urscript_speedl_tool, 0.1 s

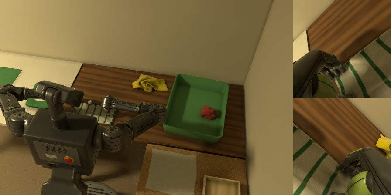R -197 1449 1254, -1 100 1, 8 -1 100, 47, tips 15 16 125, 21 77 125, 4 77 125, -12 78 122, -27 80 109. L -410 1448 1292, 0 100 -1, -25 -1 -97, 44, tips 15 -18 124, 21 -77 125, 4 -77 125, -13 -77 122, -27 -79 109. Base. Camera 2248, 2 72 69, 100 -2 0

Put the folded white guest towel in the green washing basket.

speedl(in_tool([0.002, -0.002, 0.014, 0.00, 0.00, 0.00]), a=5) # right
rq_move(132) # right
set_thumb([0.000, 0.000, 0.000]) # right
set_index([0.000, 0.000, 0.000]) # right
set_middle([0.000, 0.000, 0.000]) # right
set_ring([0.000, 0.000, 0.000]) # right
set_little([0.000, 0.000, 0.000]) # right
speedl(in_tool([-0.002, 0.005, 0.018, 0.00, 0.00, 0.00]), a=5) # left
rq_move(134) # left
set_thumb([0.000, 0.000, 0.000]) # left
set_index([0.000, 0.000, 0.000]) # left
set_middle([0.000, 0.000, 0.000]) # left
set_ring([0.000, 0.000, 0.000]) # left
set_little([0.000, 0.000, 0.000]) # left
set_base([0.000, 0.000, 0.00])
